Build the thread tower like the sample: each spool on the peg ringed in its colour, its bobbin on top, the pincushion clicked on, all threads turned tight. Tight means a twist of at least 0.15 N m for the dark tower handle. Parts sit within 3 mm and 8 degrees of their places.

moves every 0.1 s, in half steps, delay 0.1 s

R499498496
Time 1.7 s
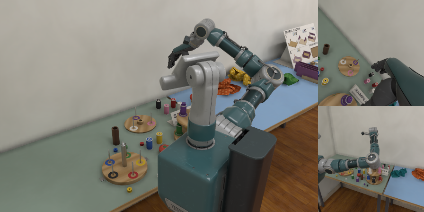C529 R524624563500600500422500562096t515488623i521606624m504606625r487607622l472604602e605616512

Rm500498500
Ri498500500m500481499r500489501l500498501
Ri496500500m500456485r500458494l502476507
Ri495500500m502444462r502436467l506446496
Rm502457456r503448447l507438468
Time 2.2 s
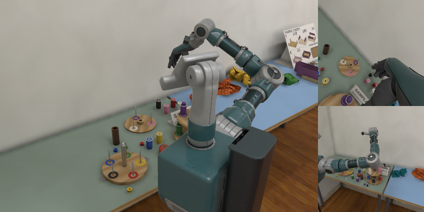C529 R524624563500600500422500562087t515488623i518605624m504574618r487579621l473591608e605616512

Ri498500500m502481468r502476454l504461454
Rm501495486r501496475l502487462
Rm500499493r500500493l500501484
Rm500500495l501500495
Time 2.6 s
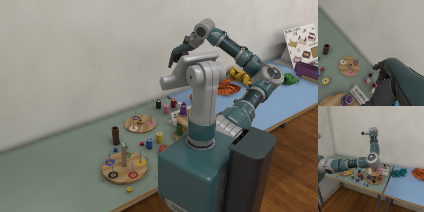C529 R524624563500600500422500562072t515488623i516605624m506544579r490540569l478539563e605616512

R500496498r500500498
R500488498l501500498e500496502
R501478496e500488502
R501468496l500500499e500478502
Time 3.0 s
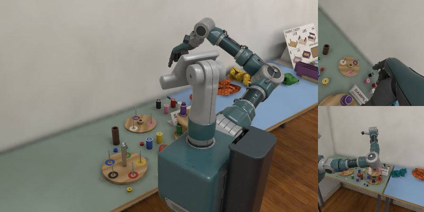C529 R524623563500600500422500562072t515488623i516605624m506544574r490540566l479539560e605615512

R499460496e500466500
R500450498e500454498
R499450496e500454498
R499454496e500460500
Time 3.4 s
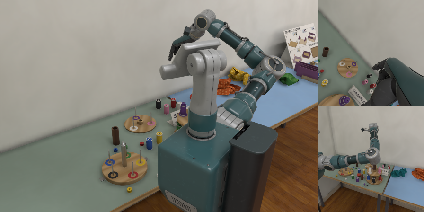C529 R524614563500600500422500562072t515488623i516605624m506544574r490540566l479539560e605607512

R500458498e500464502
R502458498e500464502
R502458498e500468502
R499460496e500468502
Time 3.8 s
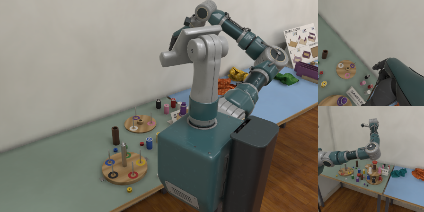C529 R524605563500600500422500562072t515488623i516605624m506544574r490540566l479539560e605598512

R499458496e500464502
R499458496e500464502
R501458496e500466502
R499460496e500468502
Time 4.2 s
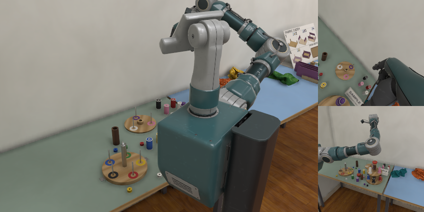C529 R524597563500600500422500562072t515488623i516605624m506544574r490540566l479539560e605589512

R499460496e500466502
R499456496e500464502
R501452496e500460502
R501452496e500460502
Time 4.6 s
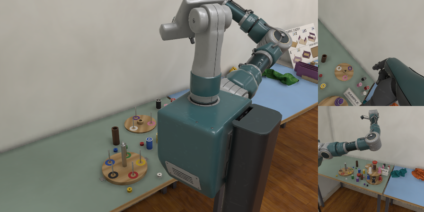C529 R524588563500600500422500562072t515488623i516605624m506544574r490540566l479539560e605581512

R499454496e500462502
R500456498e500464502
R500456498e500462502
R499452496e500458500
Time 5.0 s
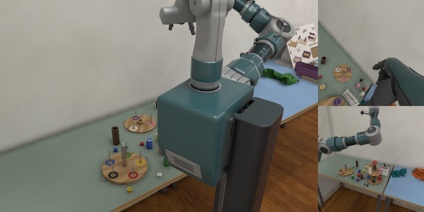C529 R524579563500600500422500562072t515488623i516605624m506544574r490540566l479539560e605572512

R499456496e500462500
R501460496e500468502
R501462496e500470502
R499462496e500470502
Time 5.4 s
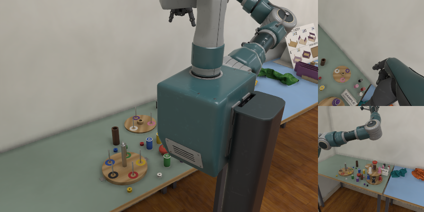C529 R524570563500600500422500562072t515488623i516605624m506544574r490540566l479539560e605563512

R499466496e501474504
R499474496e501484506
R499486496e501496506
Re502502502
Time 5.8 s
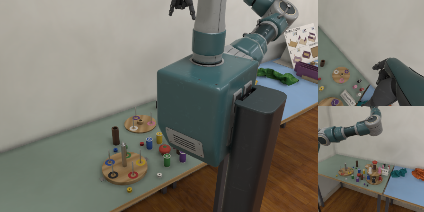C529 R524565563500600500422500562072t515488623i516605624m506544574r490540566l479539560e605557512

hold
hold
hold
hold
R499486494t500505501i499496501
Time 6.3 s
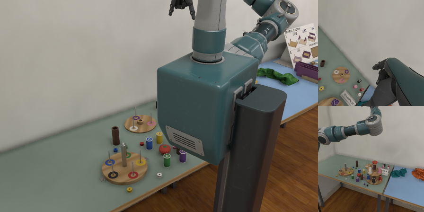C529 R524565563500600500422500562072t515488623i516605624m506544574r490540566l479539560e605556512

R497482492t500510501i499490501
R490504489t500511501i500489501
R486536486500502500500t500513500i500487500
R479570481500504500500t500512500i500487500
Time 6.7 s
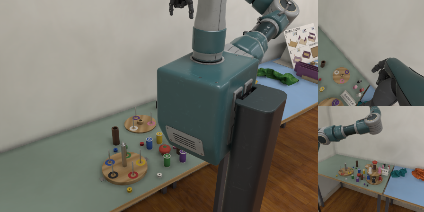C529 R522565562500600500422500562056t515498624i515595625m506544574r490540566l479539560e605554512

R472590476t500513500i500487500
R466602473500502500500t500514500i500487500e452670544
R461604471500502500500t500511500i501491500m500500499r500501499l500500499e449654526
R467608470500504498500t499500500i500499500m501500500r500501500l501500500e470624500
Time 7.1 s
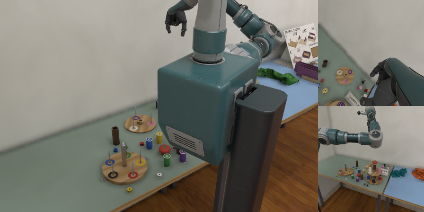C529 R516584558499600500423499564032t515514624i515578625m506544574r490540566l479539560e600579519

R471604470500504500500t500501500i500499500m501500500
R472604472500504500500t501509499i501489499m500500499r500500499l500500499
R472604474500504500500t502524495i502475494m500500497r500500497l500500498
R470606474t500501500i499500500m499500500r500500501l500500501
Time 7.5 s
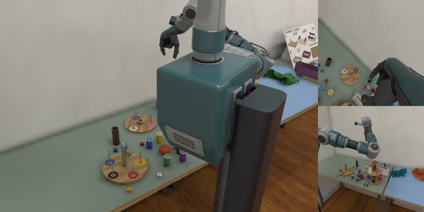C529 R510606553499600500425500566022t515520624i516571625m507544573r490540565l479539559e595601518

R470608474500504500500i499510501l500500501
R470608474r500500502
R470606474502504500500i500506501m500500501
R470606474
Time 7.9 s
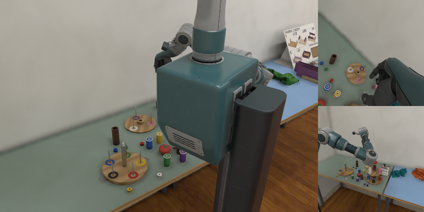C529 R504629548500600500427500568025t515519624i515575625m506544574r490540566l478539560e594614512

R472606474500504500500
R472606474
R472608474500504500500
R472608476
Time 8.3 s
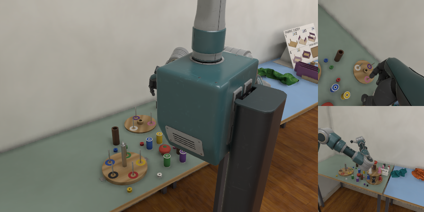C529 R497651543500600500428500570027t515518624i515576625m506544574r490540566l478539560e592625505

R472606476502502500500
R472606476502504500500
R472606476
R474604476
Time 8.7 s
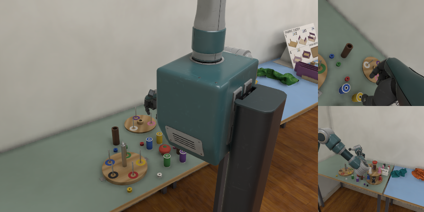C529 R492674539500600500430500572027t515518624i515576625m506544574r490540566l478539560e588635497

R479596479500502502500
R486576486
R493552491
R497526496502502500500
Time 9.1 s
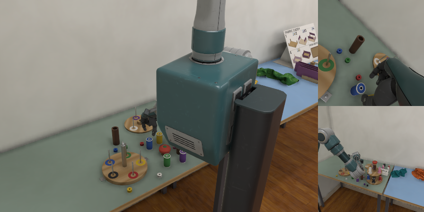C529 R487692536500600500431500572027t515518624i515576625m506544574r490540566l478539560e583643490

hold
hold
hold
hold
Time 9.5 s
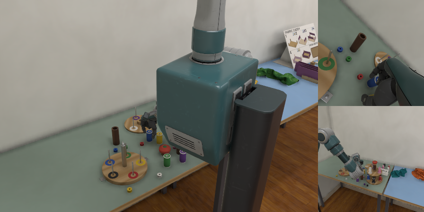C529 R487695536500600500432500573027t515518624i515576625m506544574r490540566l478539560e582645488

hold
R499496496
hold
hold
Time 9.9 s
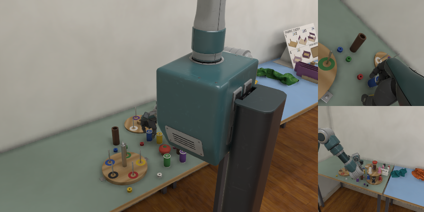C529 R487694536500600500432500573027t515518624i515576625m506544574r490540566l478539560e582645488

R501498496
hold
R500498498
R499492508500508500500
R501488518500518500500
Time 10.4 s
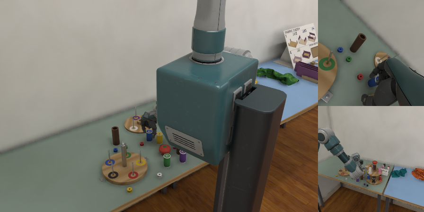C529 R487694536500600500432500573027t515518624i515576625m506544574r490540566l478539560e582645488

R500486528500526500500
R499490533500530500500
R499494535502534500500
R499498536502534500500
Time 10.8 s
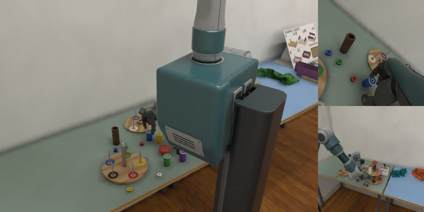C529 R487692541500600500444500583027t515518624i515576625m506544574r490540566l478539560e578647487

R499502536500534500500
R499506535500532500500
R498510529502528498500
R500510524502524498500
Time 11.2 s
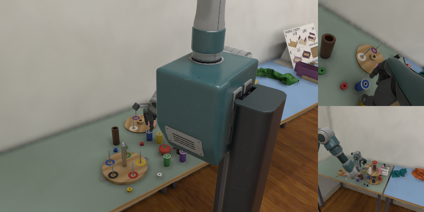C529 R487693549499600499466500594027t515518624i515576625m506544574r490540566l478539560e569650486

R500506512
R500502502
hold
hold
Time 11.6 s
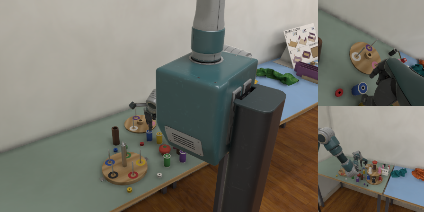C529 R487694553500600500477500597027t515518624i515576625m506544574r490540566l478539560e565651486

R502514498
R504528497
R503540495500502500500
R501542496
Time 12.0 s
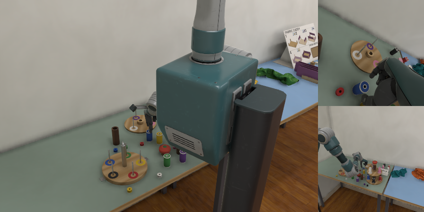C529 R487698553500600500476500597027t515518624i515576625m506544574r490540566l478539560e565651485

R499536496e500502498
R500526498
hold
R499502496
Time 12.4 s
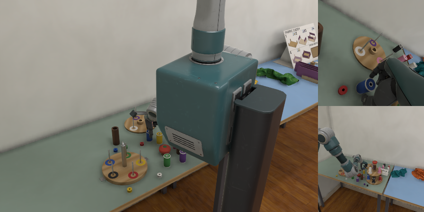C529 R487705553500600500477500597027t515518624i515576625m506544574r490540566l478539560e564652484

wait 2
Rt500503500i500497500
Rt500505500i500495500
Rt500505500i500495500
Rt500504500i500495500
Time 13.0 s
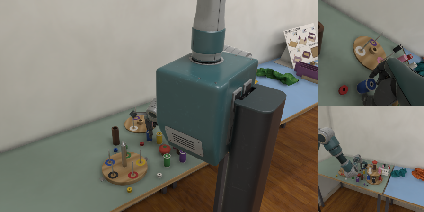C529 R487705553500600500477500597023t515520624i515574626m506544574r490540566l478539560e564652484

Rt500504500i500495500
Rt500504500i500495500
Rt500504500i500495500
Rt500504500i500494500
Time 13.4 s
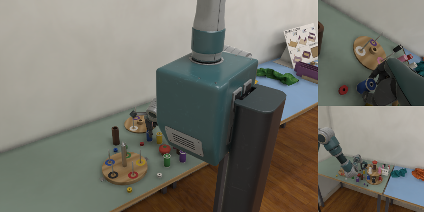C529 R487705553500600500477500597016t515525624i516568626m506544574r490540566l478539560e564652484

Rt500503499i500496499
Rt501508498i501492497m500500498r500500498l501500498
R502500498t501513497i502487496m500500497r500500497
Rt501513497l501500497
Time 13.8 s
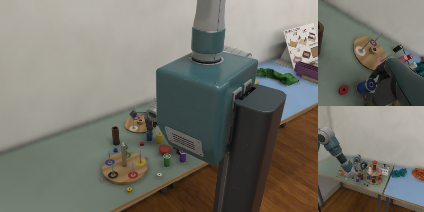C529 R487705553500600500477500597014t515526624i516566625m506544573r490540565l479539559e564652484

R502496498t501513497m500500497r500500497
R497480494500498500500m500500497r500500497l501500497
R492460489m500500497
R473442470500494500500m500500497r500500497l500500498
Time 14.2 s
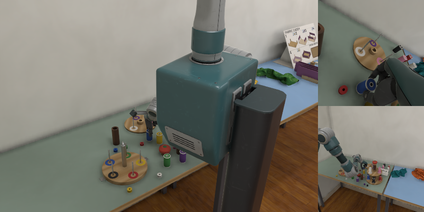C529 R487703552500600500476500597013t515527624i516566625m506544569r490540562l479539555e564652484

R454434446500488500500m500500497l500500498
R439432430500484500500
R437434426500482500500m500500497r500501497l500501498
R434434425500482500500
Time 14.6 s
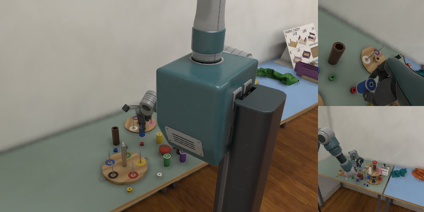C529 R477690541500600500468500595013t515527624i516566625m506544566r490540559l479539553e562653484

R434438423500482500500e458500502
R432446421500482500500t502513497m500501498r499501499l500501499
R429460417500482500500
R424474412500480500500
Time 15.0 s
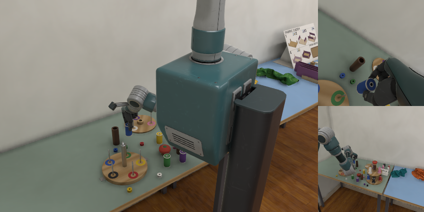C529 R463678526500600500456500590013t515527624i516566625m506544563r490541557l478540552e553653483

R422484412500480500500r500502499l500501499
R429492419498480500500
R443498432498484500500e460500490
R465514455500490502500e482496503
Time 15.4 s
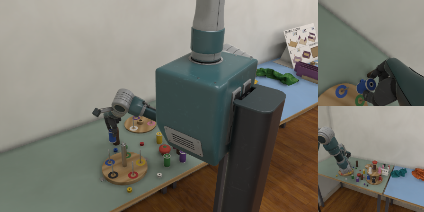C529 R448675509500600500444500583014t515527624i516566625m506545563r490543556l478542551e541654479

R482528476500496502500e499498504
R497522492
R499508496
hold
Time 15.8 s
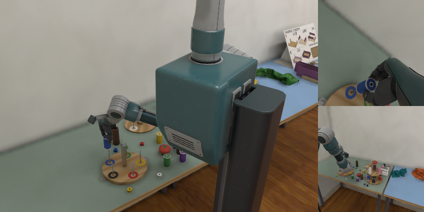C529 R444679505500600500442500581014t515527624i516566625m506545563r490543556l478542551e539654479

hold
R502508500
R503518504
R504526501
R502530500
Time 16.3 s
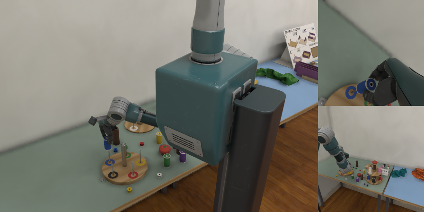C529 R444682506500600500442500581014t515527624i516566625m506545563r490543556l478542551e540654479

R501544496
R499560496
R499568496
R500564498
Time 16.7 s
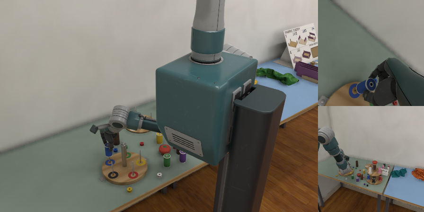C529 R444692506500600500442500581014t515527624i516566625m506545563r490543556l478542551e542655477

R502546498
R502526498
R501510496
hold
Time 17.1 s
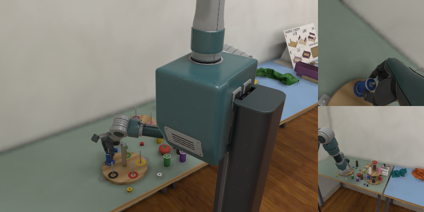C529 R445701506500600500442500581014t515527624i516566625m506545563r490543556l478542551e543656475

hold
R500500498
Rt502510498i501491498
Rt500503499i500497499
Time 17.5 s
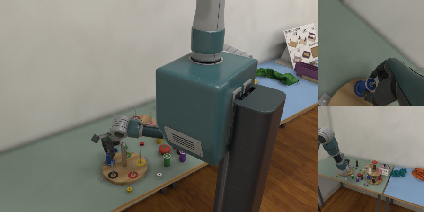C529 R445701505500600500442500581014t515527624i516566625m506545563r490543556l478542551e543656475

R500498498t500499500i500501500
Rt500499500i500501500
Rt500498500i500502500
Rt500498500i500502500
Rt500494500i500506500m500500502r500499501l500499501
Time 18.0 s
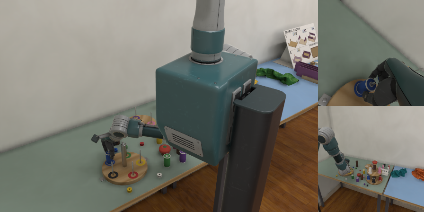C529 R445701505500600500442500581016t515525624i516568626m506545563r490543556l478542551e543656475

Rt500495500m500499506r500500503
Rm500498507r500499504l500499504
Rt500499500m500499507r500500505l501499504
R502490498i499500500m500500506r500498506l501499506
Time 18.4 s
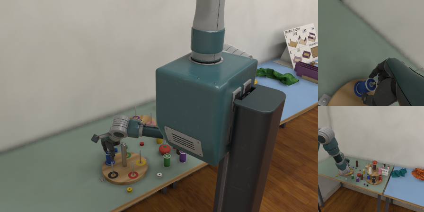C529 R444701505500600500442500581024t515520624i516573626m506544568r490543558l478541552e543656475

R502474498r500499504
R500456500500502500500r500500502l500499504
R499442506500508500500r500500502l500500502e488494514
R501448518500524498500e477488524
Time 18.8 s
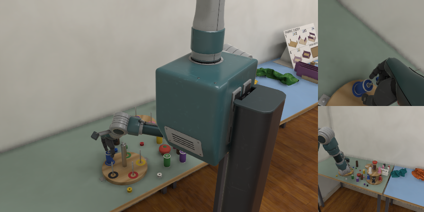C529 R445696506500600500442500582024t515520624i515574626m506543574r490541564l478539558e542656475

R503466536500546498500e465486525
R503486548500560500500m500500501r500499501e458480530
R503500550500566500500e455474535
R506512554502566498500e448478520
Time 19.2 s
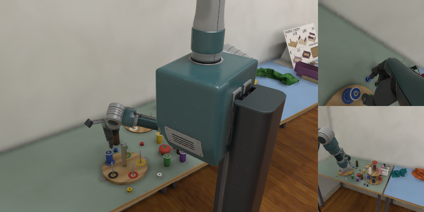C529 R445689512500600499467500595024t515520624i515574626m506543574r490541566l478539559e536653480

R506528554502566498500e441484499
R506538552500566500500
R503542550500564500500
R504542540502552500500
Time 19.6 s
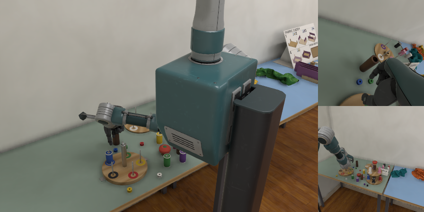C529 R446694524500600500515500599024t515520624i515574626m506543574r490540566l478539559e525649482

R503540522502532500500
R503528508502516500500
R502512502
hold
